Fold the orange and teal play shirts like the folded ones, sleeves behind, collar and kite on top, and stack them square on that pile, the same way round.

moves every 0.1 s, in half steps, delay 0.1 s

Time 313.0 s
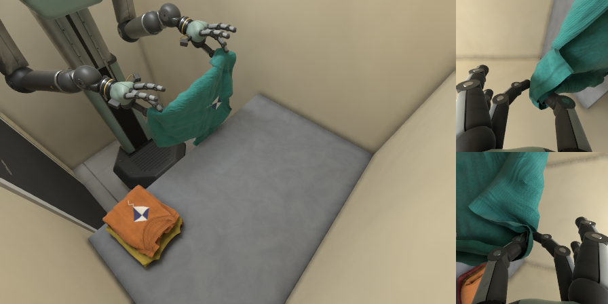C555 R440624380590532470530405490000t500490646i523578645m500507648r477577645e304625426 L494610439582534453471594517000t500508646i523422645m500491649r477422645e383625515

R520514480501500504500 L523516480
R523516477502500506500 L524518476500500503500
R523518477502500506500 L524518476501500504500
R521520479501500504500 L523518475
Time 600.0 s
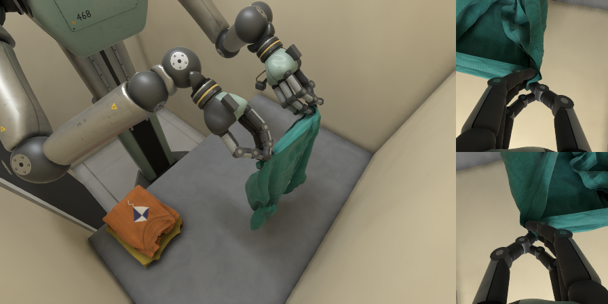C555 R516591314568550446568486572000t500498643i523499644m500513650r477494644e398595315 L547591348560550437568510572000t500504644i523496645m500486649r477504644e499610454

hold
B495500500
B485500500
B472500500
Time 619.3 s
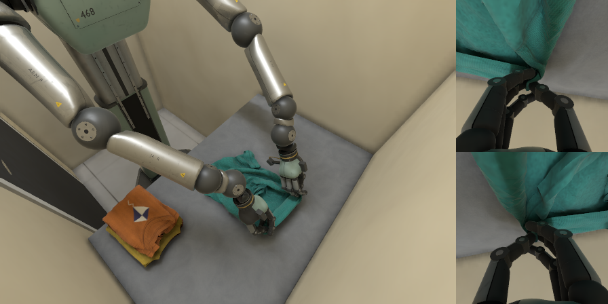C555 R528681301546584472568486572000t500498643i523499644m500513650r477494644e421593336 L560681334533584457568510572000t500503644i523496645m500486649r477504644e513586431

Re521472497
R496496501e523474498
Re523474501
R494498503e522476504
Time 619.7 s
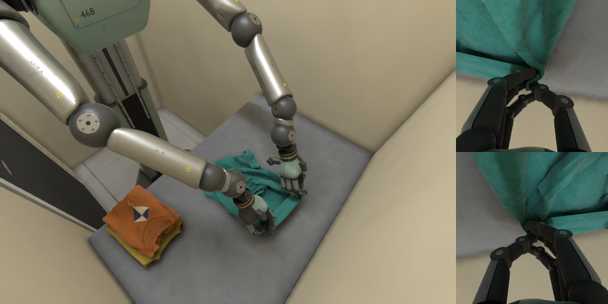C555 R528681301547584472568486572000t500498643i523499644m500513650r477494644e424588333 L560681334533584457568510572000t500503644i523496645m500486649r477504644e513586431

Re522476507
R496496501
hold
hold
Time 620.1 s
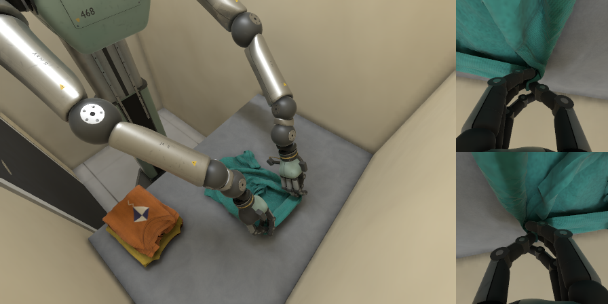C555 R528681301546584472568486572000t500498643i523499644m500513650r477494644e427584332 L560681334533584457568510572000t500503644i523496645m500486649r477504644e513586431

R493498501t500508496m500483493r500501500 L497498503500502500500t500490495m500516494r500499500
R493500498t500498499i500509502m500493495r500511502 L500500503t500501498i500493501m500507496r500490502
R495500497t500480502i500524504m500509497r500526504 L501500504t500519501i500480503m500491498r500477504
R496500498t500471502i500529503m500514497r500530503 L501500504t500528501i500477502m500484497r500467503
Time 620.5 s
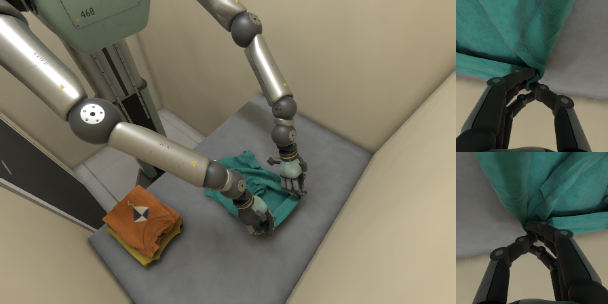C555 R528681300546584472568486572000t500497643i523503645m500513649r477499645e427584333 L560681334532584457569511572001t500505644i523493645m500486649r477500645e513586431

R495500497t500469501i500522501m500519498r500529501 L501500504t500529501i500479501m500480498
R494500500t500480500i500516499m500515499 L499500501501500501500t500519500i500486500m500486499r500481500
Rr500511499
Rt500496500i500505500
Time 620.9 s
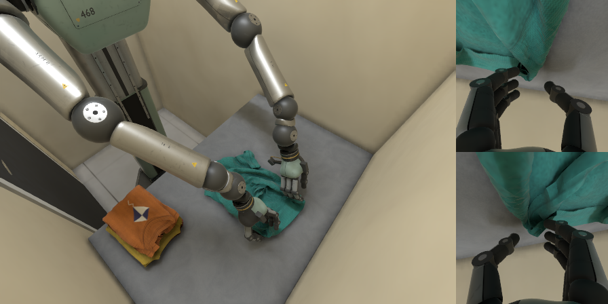C555 R528682300546584472568486572045t500468645i523529647m500531647r477530647e428584334 L561682335532585457569511572046t500532645i523469647m500468646r477470647e513586430

Rr500502500
hold
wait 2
L496496501
R494494503 L494496503
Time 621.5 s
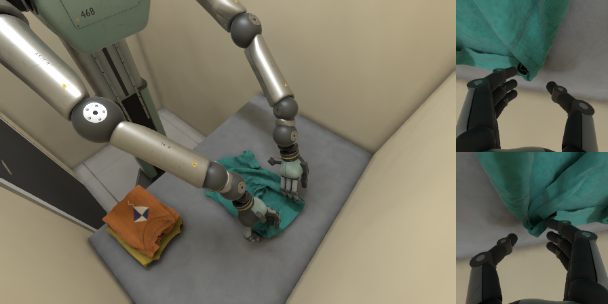C555 R528682300546584472568486572050t500465645i523533647m500533646r477533647e428584334 L561682334532585457569511572050t500534645i523467647m500467646r477467647e513586429

hold
L497496503
hold
hold
R494478500501498501500 L500478506500502500500
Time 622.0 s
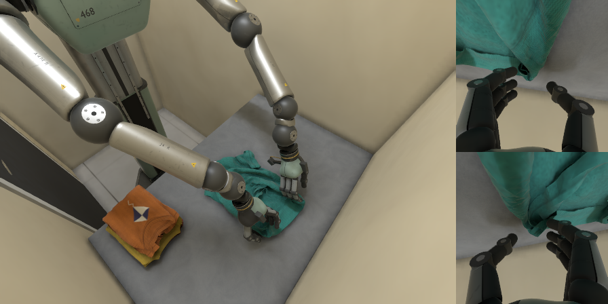C555 R527682300546584472568486572050t500465645i523533647m500533646r477533647e427584333 L560682335532585457569511572050t500534645i523467647m500467646r477467647e513586430

R490458498503496503500 L501458507501504501500
R488448495503496503500e488470463 L505450509504504502500
R489452497504496502500 L502452509504504502500
R490458495503494503500 L501458507503504503500
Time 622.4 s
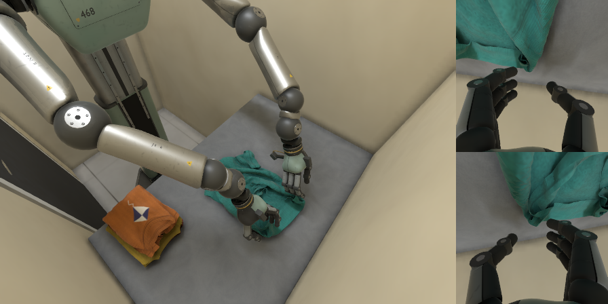C555 R526673299546585475566486573050t500465645i523533647m500533646r477533647e423579324 L561673336530586458571510570050t500534645i523467647m500467646r477467647e518582434

R490468498501490504500 L501466507504508502500
R490474501498486507500 L501472507506514497500
R489476502495482507500 L497478508507518496500
R487478506494480508500 L494478511507520496500
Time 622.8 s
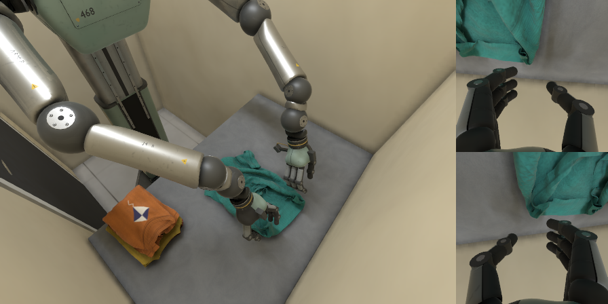C555 R525667298544587478561489579050t500465645i523533647m500533646r477533647e422576321 L562668337527587459576507565050t500534645i523467647m500467646r477467647e520579435

R484480506493480507500 L492478512507520493500
R484480509493478507500 L489480515507522493500
R481482512494478508500 L488480516507522493500
R481482509494478508500 L486482518507522493500
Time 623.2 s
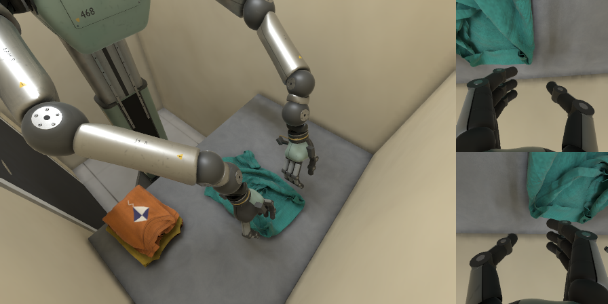C555 R522664300543588480548496588050t500465645i523533647m500533646r477533647e420573318 L561663340524588460585501552050t500534645i523467647m500467646r477467647e523576438

R479484513491476508500 L482486519509524495500
R478486514491476508500 L482486522509524495500
R478486514492476509500 L480484520507524493500
R478486517492476509500 L480486520509524492500
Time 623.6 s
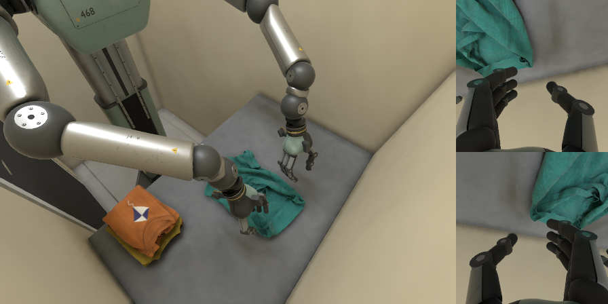C555 R518661302541590482531505595050t500465645i523533647m500533646r477533647e418569314 L557661344521590461593494536050t500534645i523467647m500467646r477467647e525573442

R476488519491476508500 L480488520510524493500e508480503
R478490517493476507500 L479490521510526493500
R478492517494476508500 L479492519507526493500
R478492517492476509500e502480496 L479494519507524493500
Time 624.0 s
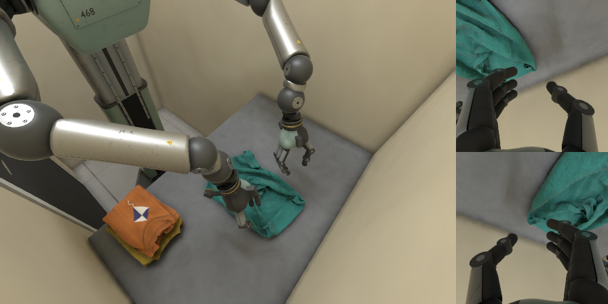C555 R514659306538591484513512598050t500465645i523533647m500533646r477533647e416566311 L553659348519591463598487517050t500534645i523467647m500467646r477467647e528569445

R481492517491474508500 L482492519507524493500
R481494517494474508500 L481494517509526495500
R481496517495474507500 L481496517509526495500
R482496516494474505500 L482496516506526495500
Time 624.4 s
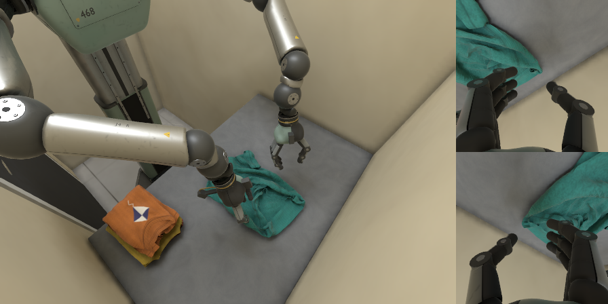C555 R510658310535592486493518598050t500465645i523533647m500533646r477533647e415562310 L549658352516592465598482497050t500534645i523467647m500467646r477467647e529567448

R479498516495474507500 L482496516506524495500
R481496515495476507500 L482496516506524495500
R482494516494476505500 L482496516506526495500
R482496516494476505500 L482496516507524496500
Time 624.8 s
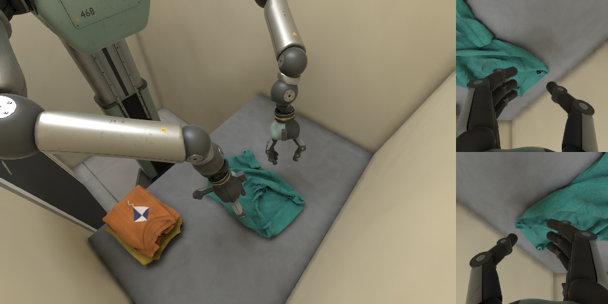C555 R506657313534594489474521594050t500465645i523533647m500533646r477533647e414560308 L546657355513593467595478478050t500534645i523467647m500467646r477467647e530565450

R482496516497476505500 L482496516507522496500
R482496516497476505500 L481496515506524495500
R484496515494478505500 L481496515506522495500
R484498515494478505500 L484496515504520496500
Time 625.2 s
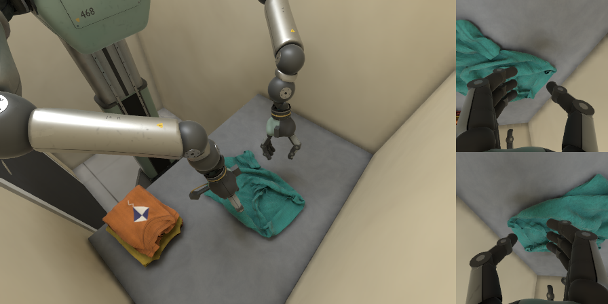C555 R503657317532595491456523587050t500465645i523533647m500533646r477533647e413558307 L543657358511594469589477460050t500534645i523467647m500467646r477467647e531563451

R484498515497478505500 L485498513504520496500
R482498513497480505500 L485498513504520496500
R484498512496482504500 L484498512506520497500
R484498512496482504500 L485498513506518497500
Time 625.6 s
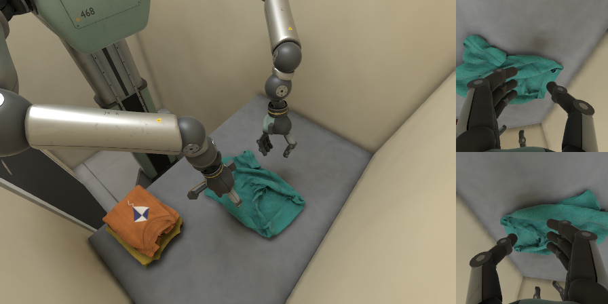C555 R499657320529595493442523578050t500465645i523533647m500533646r477533647e413556306 L539657361509595471581476446050t500534645i523467647m500467646r477467647e532561452

R487496512498484504500 L485496511504516496500
R487496512498484504500 L487498512504516496500
R488498511497486503500 L488498511503514497500
R493500507499492501500 L493498507501508499500
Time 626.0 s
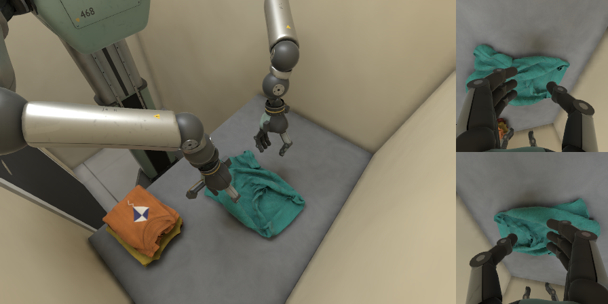C555 R497657322527596494432523570050t500465645i523533647m500533646r477533647e413555306 L537657364508596473573476436050t500534645i523467647m500467646r477467647e532560453

hold
R497498500
Re508494503 L497498500
hold
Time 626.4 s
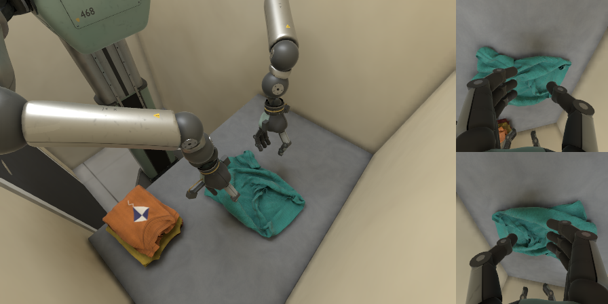C555 R496657322527596494431523568050t500465645i523533647m500533646r477533647e413554306 L537657364507596473571476434050t500534645i523467647m500467646r477467647e532560453

hold
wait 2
R499500501
L499500501
R499500501
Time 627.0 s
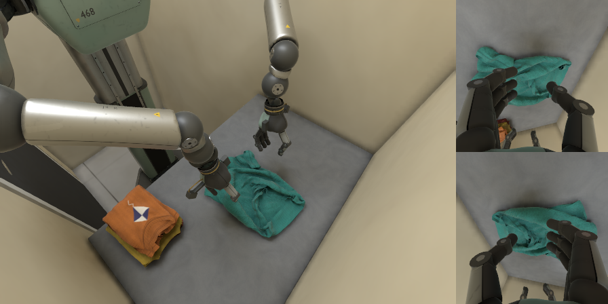C555 R497657322527596494431523568050t500465645i523533647m500533646r477533647e414553306 L536657364507596473572476434050t500534645i523467647m500467646r477467647e532560453

hold
hold
hold
R497498500 B496500500
B483501499
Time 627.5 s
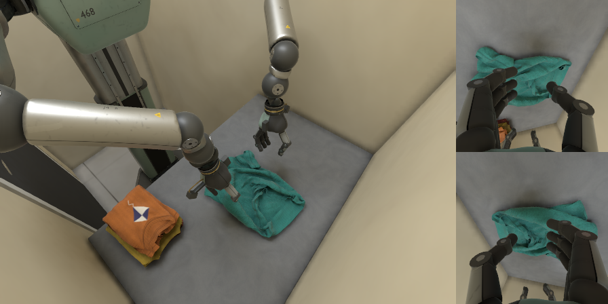C555 R497657322527596494431523568050t500465645i523533647m500533646r477533647e414554306 L537657364507596473572476434050t500534645i523467647m500467646r477467647e532560453

L496496501 B468502498
B460503498
B462503498
B474502499
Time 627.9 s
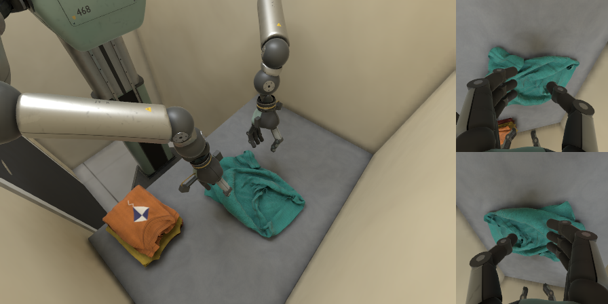C555 R489657330527596495431523568050t500465645i523533647m500533646r477533647e405553314 L529657371507596473571476434050t500534645i523467647m500467646r477467647e524560461

hold
hold
hold
hold
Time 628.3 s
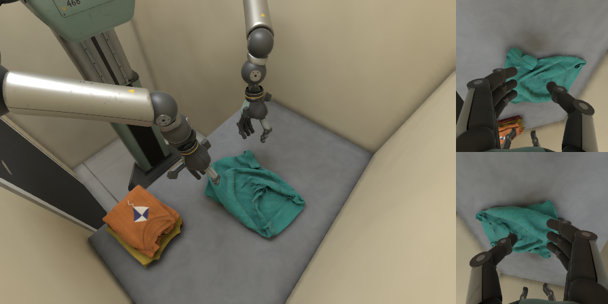C555 R483656336527596494431524569050t500465645i523533647m500533646r477533647e401554320 L523656377508596473571476434050t500534645i523467647m500467646r477467647e519560465

hold
hold
hold
hold
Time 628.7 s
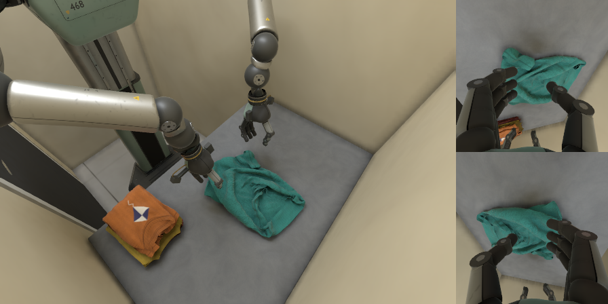C555 R484657335527596494431523569050t500465645i523533647m500533646r477533647e401553319 L524657376507596473571476434050t500534645i523467647m500467646r477467647e520560465

hold
hold
R496508501500498503500 L496508504503500500500
R490514507501496504500 L490514509504500502500
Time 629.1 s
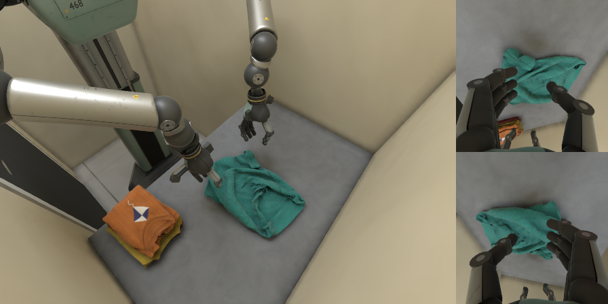C555 R484657334527596494431523569050t500465645i523533647m500533646r477533647e401554319 L524657376507596473571476434050t500534645i523467647m500467646r477467647e520560465

R488522508501496504500 L490522509504500502500
R490526507500496506500 L492526510507500502500
R490530507500496508500 L492530510507500502500
R490532504501494507500 L492532510508500503500
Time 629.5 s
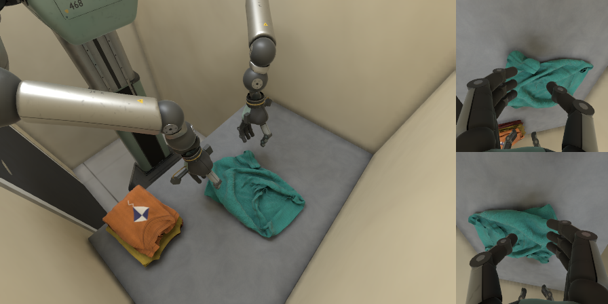C555 R482662336523597495428520567050t500465645i523533647m500533646r477533647e403556321 L523662378506597477571480433050t500534645i523467647m500467646r477467647e519562463

R490532507501494507500 L491534511510500502500
R487534506501494510500 L489534512510500502500
R488534508501494510500 L487534512507500502500
R490530507501496507500 L491532511507498502500
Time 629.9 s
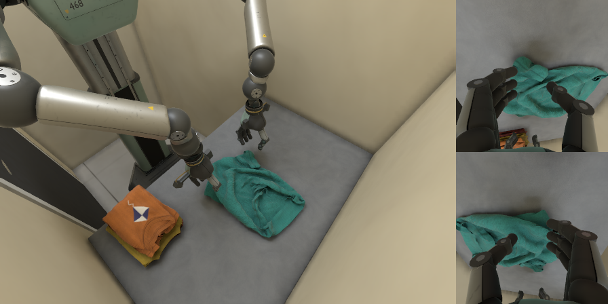C555 R480670337516599497424514564050t500465645i523533647m500533646r477533647e406560324 L521670380504599484572486432050t500534645i523467647m500467646r477467647e517565459

R490528507501496507500 L491530511507498502500
R490528504501494507500 L490528509507500502500
R491526505500496506500 L491524508507500502500
R491520505501496504500 L494518505506500500500
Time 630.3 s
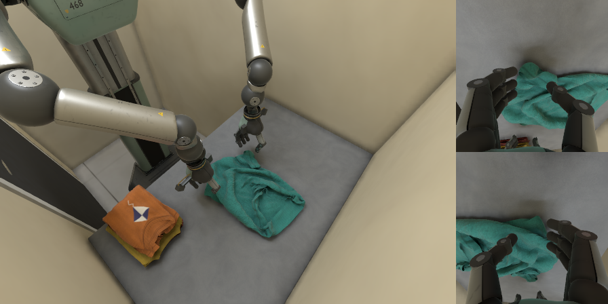C555 R479677338511599499421509561050t500465645i523533647m500533646r477533647e409564328 L520677382502599489572491432050t500534645i523467647m500467646r477467647e515569456

R493510504 L496510504503500500500
hold
L496498501
R497498500
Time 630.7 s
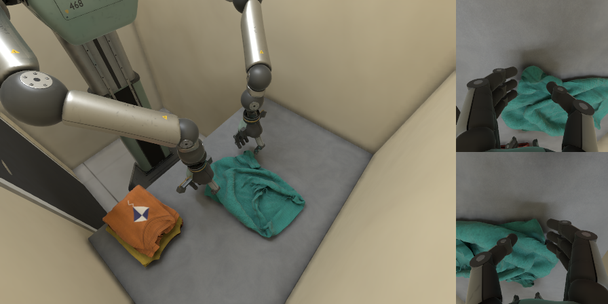C555 R478680338509600499420507559050t500465645i523533647m500533646r477533647e410565329 L519680383502600491572493431050t500534645i523467647m500467646r477467647e514570454

L499498501
hold
R499502501 L499502501501500501500
R497510503499500501500 L496508501
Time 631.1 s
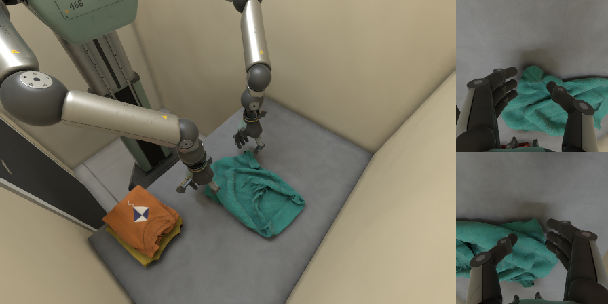C555 R478680338509600499420507559050t500465645i523533647m500533646r477533647e410565329 L519680383502600491572493431050t500534645i523467647m500467646r477467647e514570454

R498516504500498503500 L496516501503500500500
R498518504501498504500 L496518501504500502500
R498520504501498504500 L496520501504500502500
R497522506501498504500 L494520500504500502500
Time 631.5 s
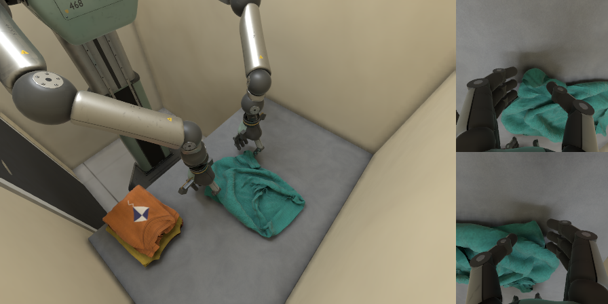C555 R478684339506600500419505559050t500465645i523533647m500533646r477533647e412567332 L518683383500600494573496431050t500534645i523467647m500467646r477467647e513572451

R498520504500498503500 L494520503504500502500
R497516503500498503500 L494516503
R497512503 L496512501501500501500
hold
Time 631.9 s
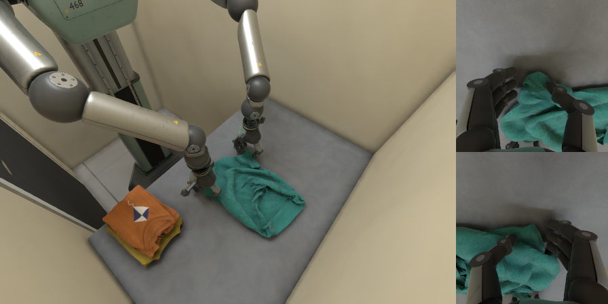C555 R478688340503600500418502557050t500465645i523533647m500533646r477533647e415571336 L518688383499600496572498431050t500534645i523467647m500467646r477467647e510574448

hold
hold
R497498500 L499498501
R497502500 L499502501
R496504501 L499506501
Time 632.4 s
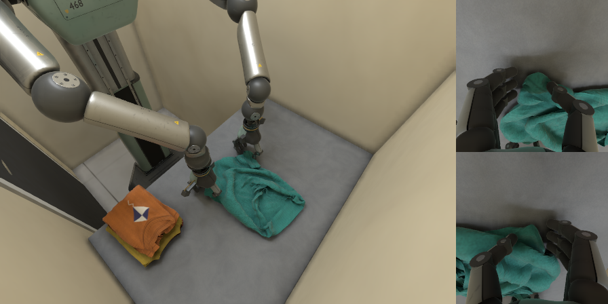C555 R478689340503600500418503557050t500465645i523533647m500533646r477533647e415571337 L518688383499600496573499431050t500534645i523467647m500467646r477467647e510575447

R497504503500498500500 L496506501
R499504501 L496504501
R497504500 L499504501
R496504501 L499506501
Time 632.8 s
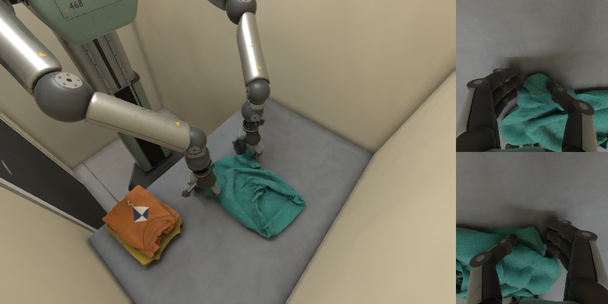C555 R478690340503600500418503557049t500466645i523533647m500533646r477533647e416572338 L518690383498600496573499431050t500534645i523467647m500467646r477467647e509576447

L499506501
L499506501
R497504503 L499506501
L499506501
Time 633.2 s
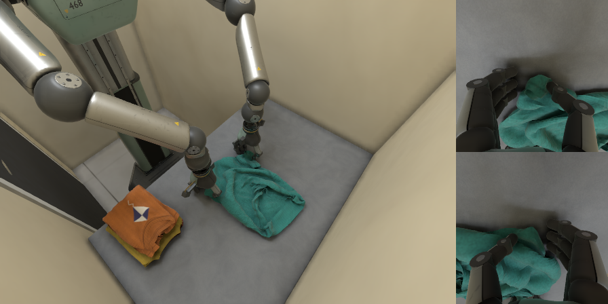C555 R478690340504600500418503557049t500466645i523533647m500533646r477533647e416572338 L518691383498600497573499431050t500534645i523467646m500467646r477467647e509576446

L499506501
hold
Rt500498500 Lt500501500
hold
Rt500501500i500499500m500499500r500499500 Lt500499500i500501500m500501500r500502499
Rt500504500i500495500m500495500r500495500 Lt500495500i500505500m500505500r500506499
hold
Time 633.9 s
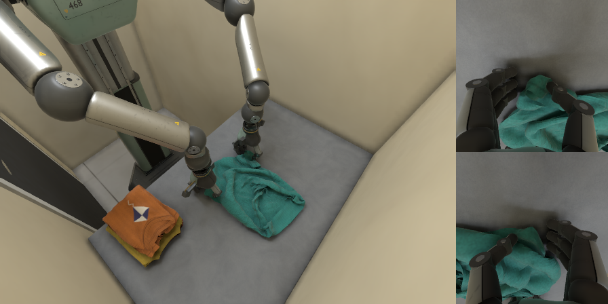C555 R478690340504600500418503557049t500466644i523533647m500533646r477533647e416572338 L518691383499600497573499431050t500534645i523467646m500467646r477467647e508577446

Rt500504500i500495500m500495500r500495500 Li500504500m500505500
Rt500504500i500495500m500495500r500495500 Lt500495500i500504500m500505500r500504500
R494504503t500504500i500495500m500495500r500495500 Lt500495500m500505500r500504500
R494504503501500501500t500504500i500495500m500495500r500495500 L497504503m500505500r500504500
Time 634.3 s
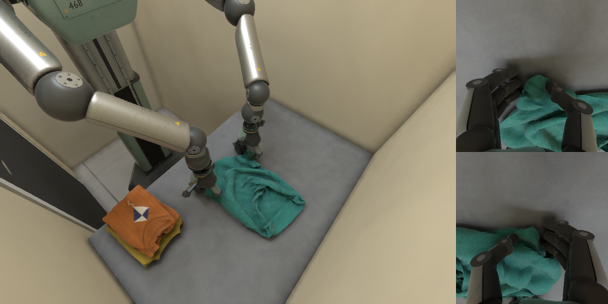C555 R478690339504600500418503557042t500468645i523528647m500527647r477527647e416572338 L518691383499600497573499431042t500532645i523467646m500472646r477473646e508577446

Rt500505500i500495500m500495500r500495500 Lt500495500i500504500m500505500r500504500
R494506505i500495500m500495500r500495500 Lt500495500i500504500m500505500r500504500
Rt500500501i500495500m500495500r500495500 Lt500495500m500504500r500504500
Rt500499500i500495500m500495500r500495500 Lt500495500i500504501m500505501r500504501
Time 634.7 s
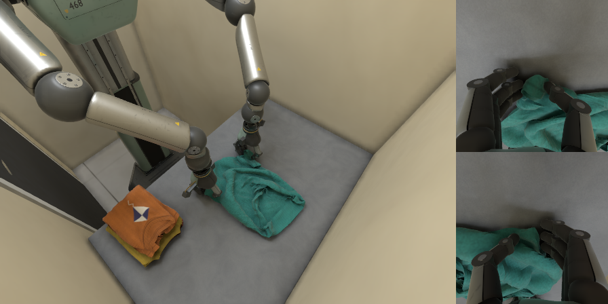C555 R478690339504600500418504557034t500469645i523522647m500522646r477522647e416572338 L518691383499600497573498431033t500529645i523469646m500478646r477477646e508576446

R493504504i500495500m500495500r500495500 L496506504t500494499i500504500m500504500r500504500
Ri500495500m500495500r500495500 Li500504500m500505500r500504500
Ri500495500m500495500r500495500 L497506503t500494500i500505500m500506500r500505500
Ri500495500m500495500r500495500 Lr500505500
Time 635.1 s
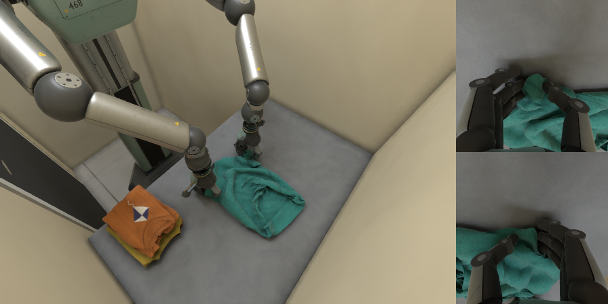C555 R478690339504600500418504557030t500468645i523517647m500516647r477516647e416572338 L518691383499600496573498431026t500526645i523471646m500483647r477482646e508576446

R494506503i500495500m500495500r500495500 Lt500495500m500505500r500505500
Ri500495500m500495500r500495500 Lt500501500i500504501m500506500r500505500
Ri500495500m500495500r500495500 Li500504500m500506499r500505500
Ri500495500m500495500r500495500 Lt500501500i500505500m500506500r500505500
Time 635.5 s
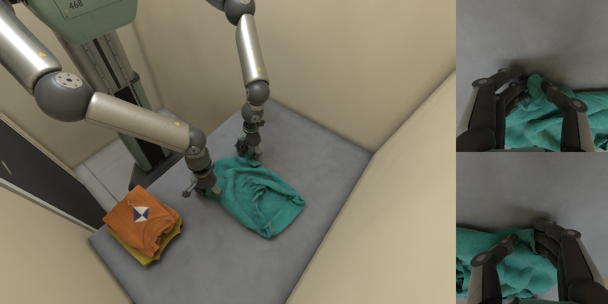C555 R478690339504600500418504557025t500468645i523511647m500510647r477510647e416572338 L518691383499600496573498431018t500524645i523475646m500489647r477487647e508576446

Rt500500501i500495500m500495500r500494500 Li500505500m500506500r500505500
Ri500495500m500495500r500494500 Lm500505500r500505500
Ri500495500m500495500r500494500 Li500505500m500506500r500505500
Ri500495500m500495500 Li500505500r500505500
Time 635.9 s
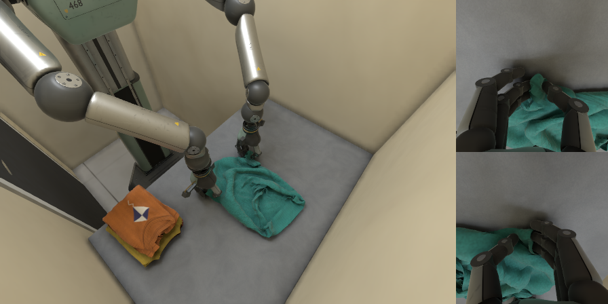C555 R478690339504600500418504557019t500468645i523506647m500505647r477505647e416572338 L518691383499600496573498431013t500526645i523480646m500495647r477492647e508577446

Rt500504500i500498499m500498499r500498499 Lr500506500
R494504503t500510498i500496498m500496498r500496498 Li500504500
Rt500516496i500494496m500494496r500493496 Li500504500
Rt500516496i500494497m500494497 Li500504500
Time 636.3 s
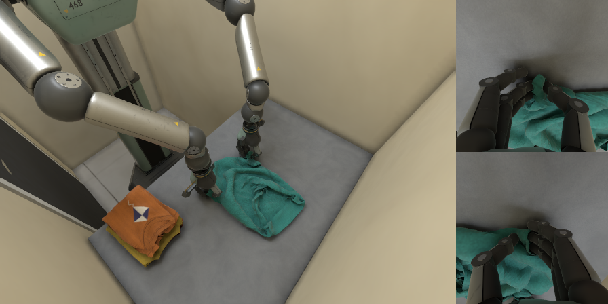C555 R478690339504600500418504557014t500469645i523501646m500501646r477500646e416572338 L518691383499600496573498431009t500526645i523484646m500499647r477498647e508577446

R494504505t500513497i500495498m500494498r500494498 Li500504501
R494504505t500509498i500496500m500495499 L496504504i500504501
Rt500509498i500497500 Li500505500
R494506503i500497500r500498499 Li500506500
